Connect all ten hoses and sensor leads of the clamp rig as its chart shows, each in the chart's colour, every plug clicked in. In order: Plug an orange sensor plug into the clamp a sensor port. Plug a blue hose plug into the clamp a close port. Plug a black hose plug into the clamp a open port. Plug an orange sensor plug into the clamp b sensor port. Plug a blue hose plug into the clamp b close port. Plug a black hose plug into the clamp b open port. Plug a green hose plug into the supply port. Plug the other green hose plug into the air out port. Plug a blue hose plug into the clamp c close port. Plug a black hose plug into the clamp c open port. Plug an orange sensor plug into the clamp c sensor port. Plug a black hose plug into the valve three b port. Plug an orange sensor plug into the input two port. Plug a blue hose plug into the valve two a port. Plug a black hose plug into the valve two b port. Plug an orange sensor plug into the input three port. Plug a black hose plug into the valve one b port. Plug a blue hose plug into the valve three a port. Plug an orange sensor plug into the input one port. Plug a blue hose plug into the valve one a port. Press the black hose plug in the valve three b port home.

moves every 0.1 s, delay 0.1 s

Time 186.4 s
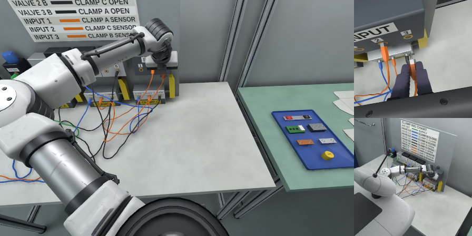C548 R485595399497587550600500506012e427551299 E496548

R498505512
hold
hold
hold
hold
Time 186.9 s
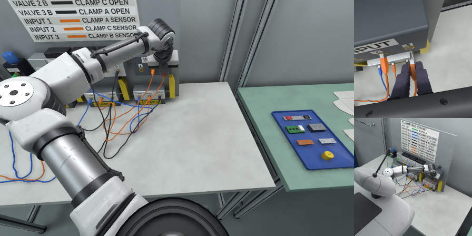C548 R485596403496587550600500507012e430552304 E496548

hold
hold
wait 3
R500500502
R500500505
R500500506
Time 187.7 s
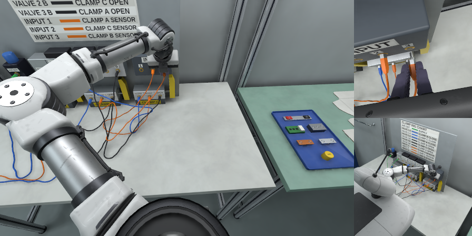C548 R485596404496587550600500507012e430552304 E496548

R500500506
R500500506
R500500507
R500500510
R499501513
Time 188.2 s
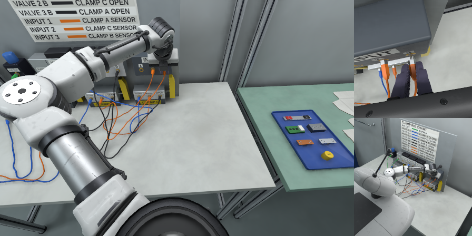C548 R485596407496587549600500507012e432553306 E496548

R499501513502500500500
R499502513
R499502510
hold
hold
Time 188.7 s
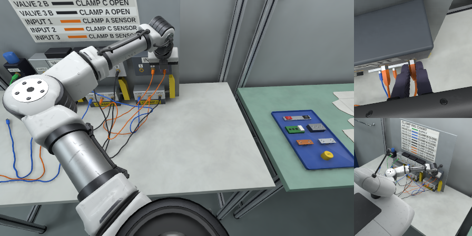C548 R485596410496587549600500507012e433554308 E496548

R500501504e499497497
R500501499
R500501498
R500501498
hold
hold
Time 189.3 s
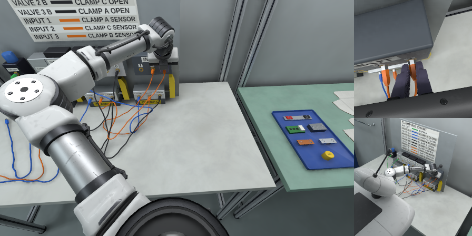C548 R485596409496586551600500507012e432553306 E496548

R500501498500500500516
hold
hold
R500500499499500500500
hold
hold
